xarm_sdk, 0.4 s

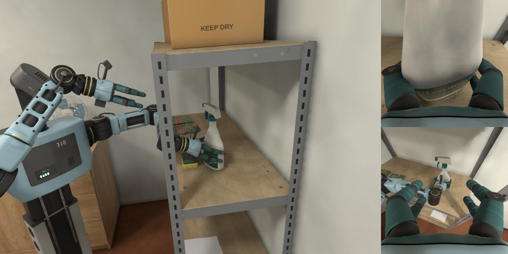R 402 203 355, 42 82 -40, 90 -43 7, 79, tips 19 -47 131, 19 48 131, -19 47 131, -19 -47 131. L 541 472 74, 60 72 -35, 76 -65 -2, 92, tips 19 55 132, 19 -53 130, -19 -56 131, -19 56 132. Camera 1034 -300 548, -59 72 -37, 79 61 -7
right.set_servo_cartesian([402.1, 203.3, 354.8, 169.8, -65.9, 74.1])
right.set_gripper_position(600)
right.move_thumb(18.5, -47.4, 130.7)
right.move_index(18.6, 47.6, 130.9)
right.move_middle(-18.6, 47.4, 130.8)
right.move_ring(-18.6, -46.7, 130.8)
left.set_servo_cartesian([541.2, 472.1, 74.4, -177.4, -69.4, 47.2])
left.set_gripper_position(700)
left.move_thumb(18.7, 55.5, 131.5)
left.move_index(18.6, -52.7, 130.2)
left.move_middle(-18.6, -56.1, 131.4)
left.move_ring(-18.6, 55.6, 132.2)

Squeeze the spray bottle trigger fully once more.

right.set_servo_cartesian([398.9, 201.4, 357.0, 170.0, -65.8, 74.4])
right.set_gripper_position(598)
right.move_thumb(18.5, -47.7, 131.1)
right.move_index(18.6, 47.3, 130.9)
right.move_middle(-18.6, 47.4, 131.0)
right.move_ring(-18.6, -47.0, 130.8)
left.set_servo_cartesian([539.9, 471.6, 70.8, -177.3, -69.4, 47.2])
left.set_gripper_position(590)
left.move_thumb(18.5, 15.0, 129.6)
left.move_index(18.6, -26.7, 132.4)
left.move_middle(-19.6, 7.9, 121.4)
left.move_ring(-18.6, -8.1, 120.1)
